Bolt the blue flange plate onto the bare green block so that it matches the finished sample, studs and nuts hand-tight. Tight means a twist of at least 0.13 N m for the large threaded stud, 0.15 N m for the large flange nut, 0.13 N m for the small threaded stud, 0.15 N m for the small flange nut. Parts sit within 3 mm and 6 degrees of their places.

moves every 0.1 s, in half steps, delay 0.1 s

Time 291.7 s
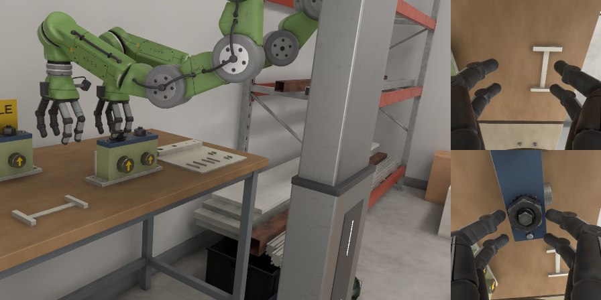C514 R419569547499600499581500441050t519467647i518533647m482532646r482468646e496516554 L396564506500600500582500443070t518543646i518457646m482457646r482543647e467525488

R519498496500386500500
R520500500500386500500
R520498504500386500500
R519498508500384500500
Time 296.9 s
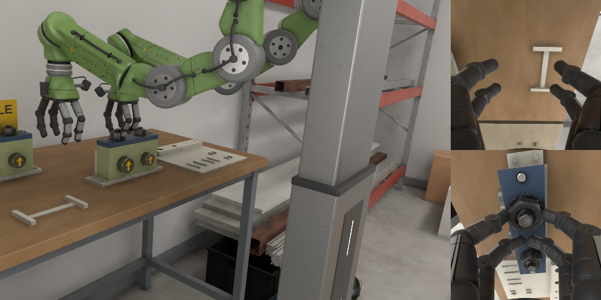C514 R424570554501600502423500563036t518474647i518526647m482509642r482492642e499523557 L396564506500600500582500443070t518543646i518457646m482457646r482543647e467525488

Rt500509498i500488497
R504498501500496500500t500503499i500496499m500499500r500501500
R502498502500490500500t500500499i500501500
R499500504500474500500t500499500i500501500m500500499r500500499
R497500505500452500500t500498500i500502500m500502500r500498500
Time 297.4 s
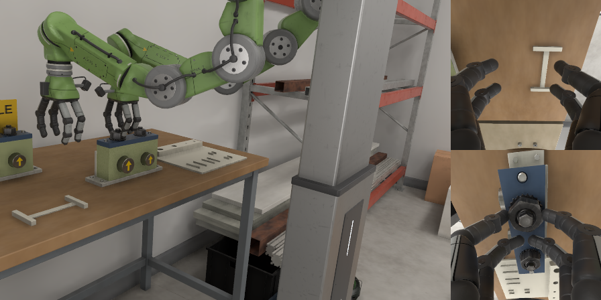C514 R424570554501600502420500561039t518473647i518527647m482510642r482490642e499523557 L396564506500600500582500443070t518543646i518457646m482457646r482543647e467525488

R493498505500422500500t500498500i500502500m500503500r500497500
R489498504500396500500t500495500i500505500m500509502r500491502
R487498501500386500500t500494500i500506500m500517503r500483503
R488498497500384500500t500497500i500504500m500517504r500483504
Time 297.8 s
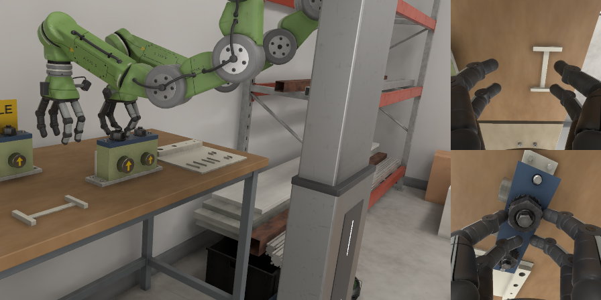C514 R421570555500600502401500512044t518470647i518530647m482513643r482487642e497521557 L396564506500600500582500443070t518543646i518457646m482457646r482543647e467525488

R487496493500382502500m500513503r500487503
R488498491500382502500m500508502r500492502
R492498488500382500500
R495498487500382500500m500502500
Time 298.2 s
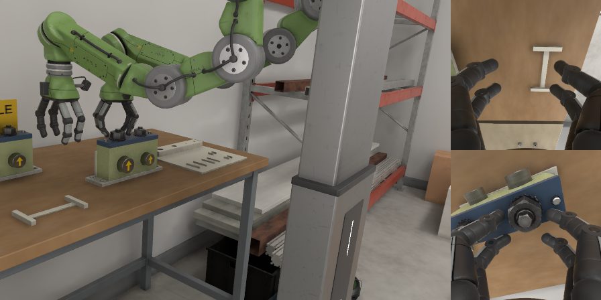C514 R418570554499600501427500432051t518466647i518533647m482530647r482470647e496519557 L396564506500600500582500443070t518543646i518457646m482457646r482543647e467525488

R499498484500382500500r500499500
R501498484500384502500
R505500485500384500500m500501500
R507498485500384500500
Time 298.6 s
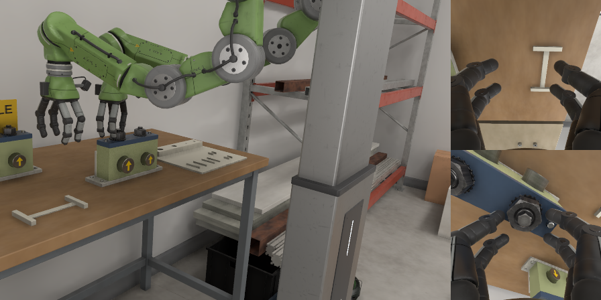C514 R417570551498600500504500400051t518466647i518533647m482532647r482468647e495517556 L396564506500600500582500443070t518543646i518457646m482457646r482543647e467525488

R511498486500384500500
R515498487500386502500
R516498491500402502500
R513498495500424500500
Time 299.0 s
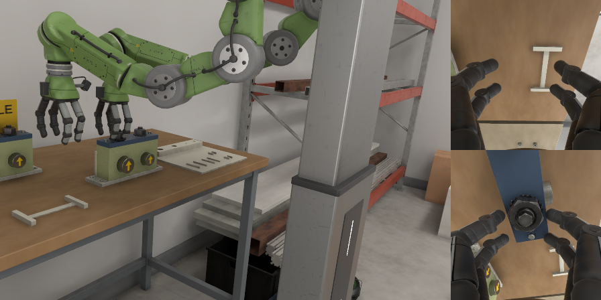C514 R418570547499600498578500437051t518466647i518533647m482533647r482467647e496516555 L396564506500600500582500443070t518543646i518457646m482457646r482543647e467525488

R509498498500456500500
hold
hold
hold
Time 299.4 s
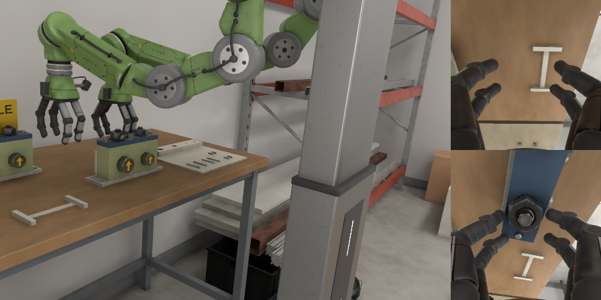C514 R420570547499600498595500469051t518466647i518533647m482533647r482467647e497516554 L396564506500600500582500443070t518543646i518457646m482457646r482543647e467525488

Rt500506500i500494500m500494500r500506500
Rt500512500i500488500m500489500r500512500
Rt500504499i500494499m500494499r500506499
Rt500513496i500481494m500481494r500520494
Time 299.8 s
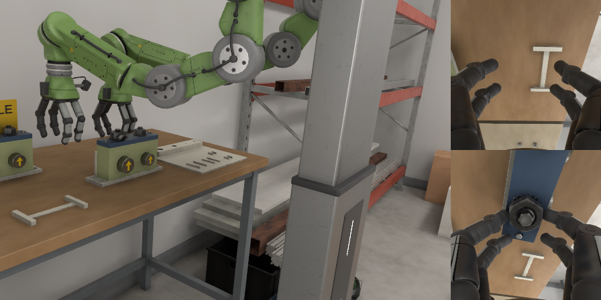C514 R420570547499600498595500469037t518474647i518527647m482526647r482475647e497516554 L396564506500600500582500443070t518543646i518457646m482457646r482543647e467525488

R502498500500504500500t500522491i500468486m500469487r500531486
R500496500500510500500t500529488i500461481m500465483r500535482
R500496502500528500500m500478488r500522488
R497496505500548500500t500528489i500461482m500483492r500517492
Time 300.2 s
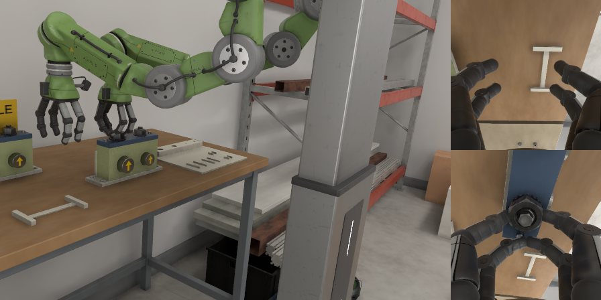C514 R419570547499600498593500463033t518476646i518525646m482506639r482495639e497516554 L396564506500600500582500443070t518543646i518457646m482457646r482543647e467525488

R494496507500576500500t500526490i500464484m500486494r500514494
R494496511502600500500t500524491i500466486m500487495r500512495
R495496513502610500500t500522492i500468487m500490495r500510495
R497496516500614502500t500519494i500471490m500493497r500507497
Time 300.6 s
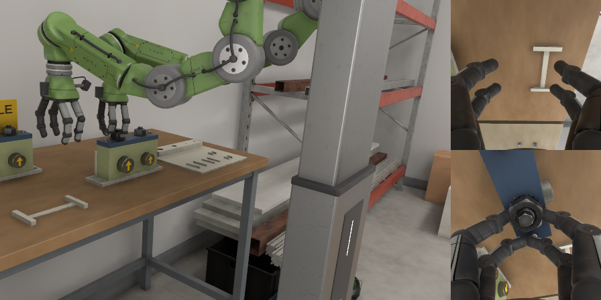C514 R417570548499600499556500417033t518476646i518525646m482506641r482495641e495516555 L396564506500600500582500443070t518543646i518457646m482457646r482543647e467525488

R501496516500612502500t500517494i500474491m500495498r500505498
R504496517500614500500t500516495i500476492m500497499r500503499
R507498516500614500500t500515495i500479493m500499499r500501499
R509498514500610500500t501513496i500481494m500501500r500499500
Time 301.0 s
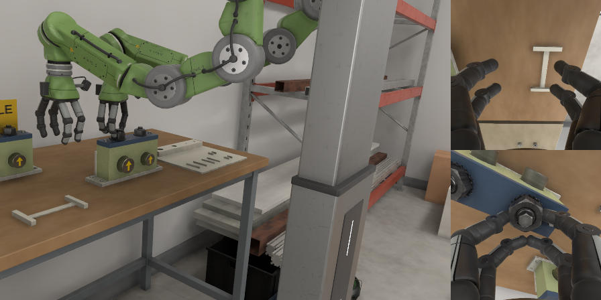C514 R417570552498600501476500403034t518475647i518525647m482507642r482494641e495517556 L396564506500600500582500443070t518543646i518457646m482457646r482543647e467525488

R510496512500594500500i500482495r500498501
R510498510500574500500t501512497m500501501
R507498506500542500500t500513496
hold
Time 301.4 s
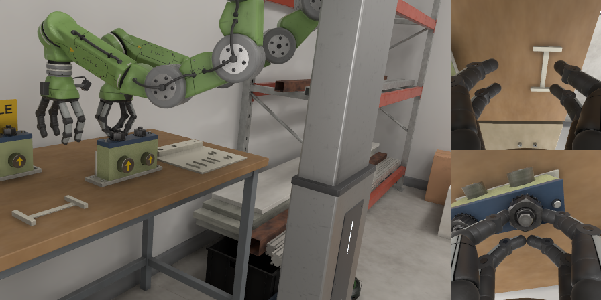C514 R418570554499600502424500435034t519475647i518525647m482508642r482492642e496519557 L396564506500600500582500443070t518543646i518457646m482457646r482543647e467525488

hold
Rt500512497i500484495m500501500r500499500
Ri500483495m500500499
R504498501500504500500t500520493i500473490m500491495r500509495
R506498501500510500500t500525490i500466485m500484491r500516491
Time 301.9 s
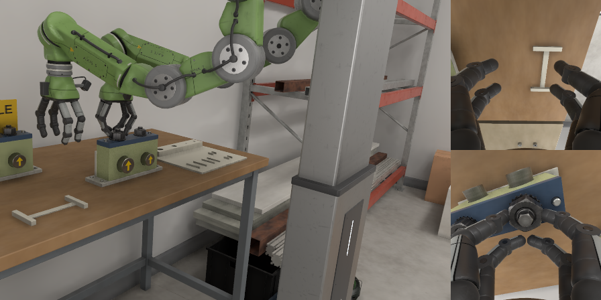C514 R418570554499600502422500437034t518475647i518525647m482508642r482492642e496519557 L396564506500600500582500443070t518543646i518457646m482457646r482543647e467525488

R506498501500520502500i500465485r500515492
R508496502500530502500t500526490i500464484m500485493r500515493
R507496504500536500500
R507498504500538500500
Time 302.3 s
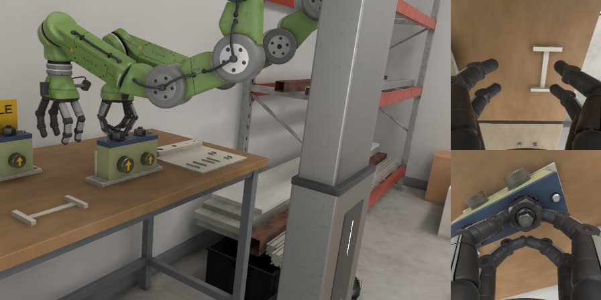C514 R419570555499600502413500451033t518476647i518525647m482506641r482495641e496519557 L396564506500600500582500443070t518543646i518457646m482457646r482543647e467525488

R508498502500538500500
R508496502500538500500
R508496502500538500500
R508498502498538502500
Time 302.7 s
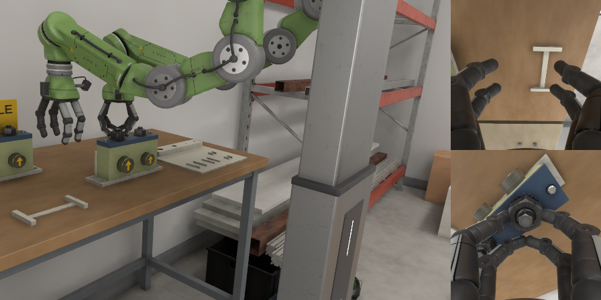C514 R420570555500600503403500477033t518476647i518525647m482506641r482495641e497520557 L396564506500600500582500443070t518543646i518457646m482457646r482543647e467525488

R508498500498538502500
R508496500500538500500
R508496500500538500500
R508498500500538500500
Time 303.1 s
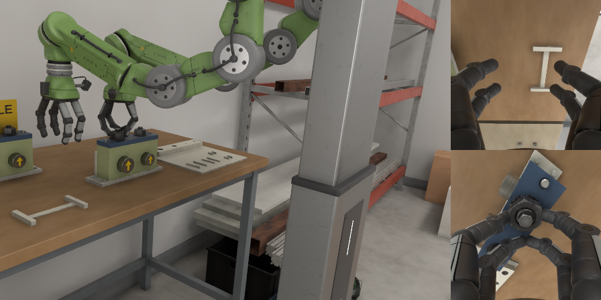C514 R421570555500600502400500504033t517476647i518525647m482506641r482495641e497521557 L396564506500600500582500443070t518543646i518457646m482457646r482543647e467525488

R506498501500528500500t502526489i499464484r500515492
Ri499464484
R504498501i498464484
Ri498464484
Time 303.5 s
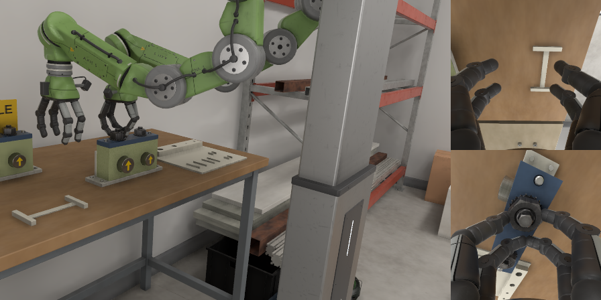C514 R422570555500600502402500518034t516475647i518525647m482506641r482495641e498521557 L396564506500600500582500443070t518543646i518457646m482457646r482543647e467525488

Rt502525490i498466485m500486493r500514492
Rt501513497i499482495m500493497r500507497
Rt500499500i500500501m500499500r500500501
Ri500501500m500501500r500499500
R504498501500506500500t500499500i500501500m500501500r500499500
Rt500499499i500501499m500502499r500498499
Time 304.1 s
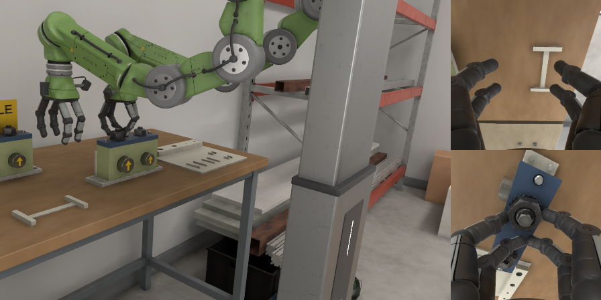C514 R422570555500600502402500519038t516473647i518527647m482507642r482493642e498521557 L396564506500600500582500443070t518543646i518457646m482457646r482543647e467525488

Rt500498500i500503500m500503500r500497500
R504486499t501492499i500509499m500517503r500483503
R504466499500498500500t502490499i500509499m500522504r500478504
R514454511500494502500t502494500i500505500m500520504r500480504
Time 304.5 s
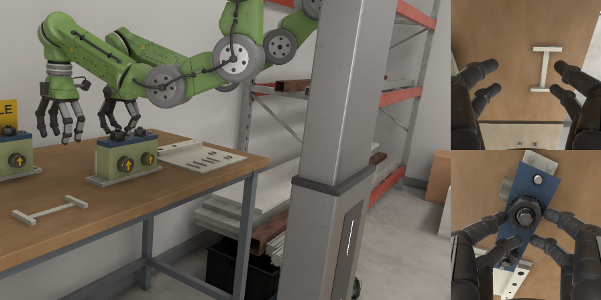C514 R422568555500600502402500520049t517467647i518532647m482517643r482484644e498521557 L396564506500600500582500443070t518543646i518457646m482457646r482543647e467525488

R529454527500488500500t501500500i500501500m500512502r500488502
R553466548500478500500t500503500i500499500m500506501r500494501
R575480569500470500500r500497500
R589490580498464498500t500501500i500499500r500498500
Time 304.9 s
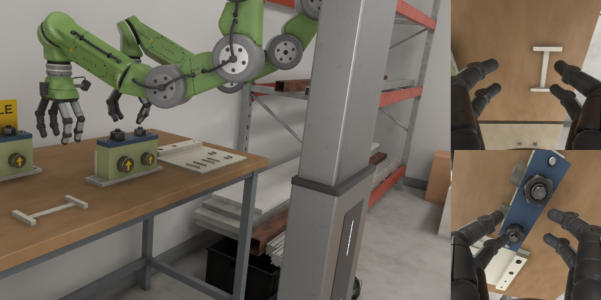C514 R429560562499600502400499508054t518465646i518535647m482532646r482468647e501522559 L396564506501600500582500443070t518543646i518457646m482457646r482543647e467525488

R592492585498462498500m500501500
R592492585500462498500
R592494585501462496500
R591494583501462496500
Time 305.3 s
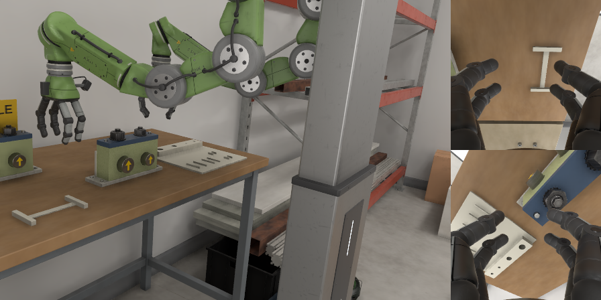C514 R448558579498600501402498481053t518466646i518534647m482533646r482467647e518525566 L396564506500600500582500443070t518543646i518457646m482457646r482543647e467525488

R587492580501464496500
R574494567501470496500
R555496551500478498500
R533498529500486498500
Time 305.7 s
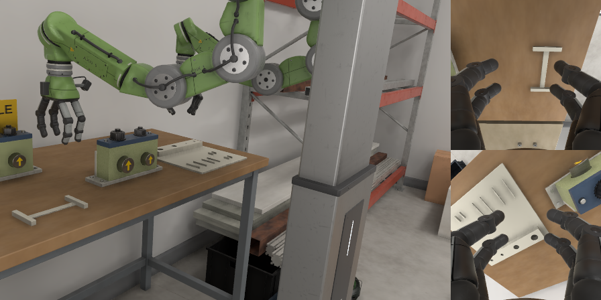C514 R465557594499600500409499459053t518466646i518534647m482533646r482467647e532523569 L396564506500600500582500443070t518543646i518457646m482457646r482543647e467525488

R514500511
hold
R502500500
hold
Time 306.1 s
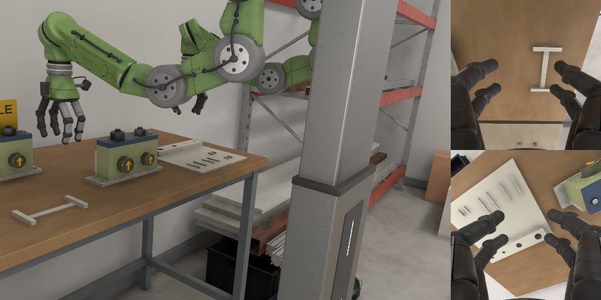C514 R467557596500600500411500455053t518466646i518534647m482533646r482467647e534522569 L396564506500600500582500443070t518543646i518457646m482457646r482543647e467525488

hold
hold
hold
hold
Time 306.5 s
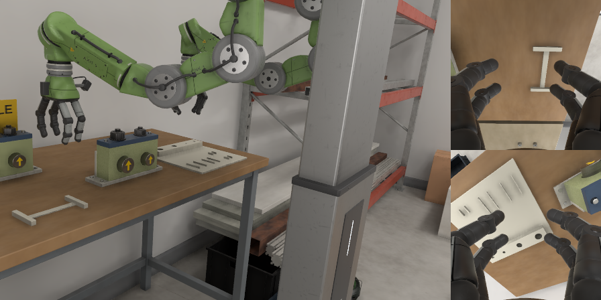C514 R467557597500600500411500455053t518466646i518534647m482533646r482467647e534522569 L396564506500600500582500443070t518543646i518457646m482457646r482543647e467525488

hold
hold
hold
hold
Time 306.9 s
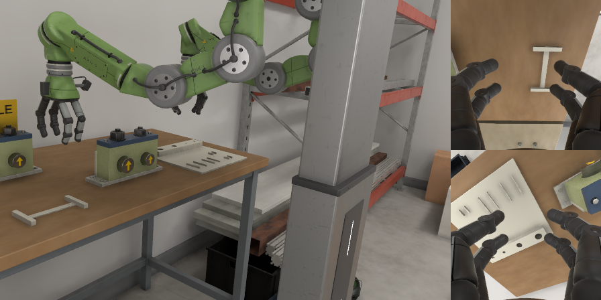C514 R467557597500600500411500455053t518466646i518534647m482533646r482467647e534522569 L396564506500600500582500443070t518543646i518457646m482457646r482543647e467525488

done
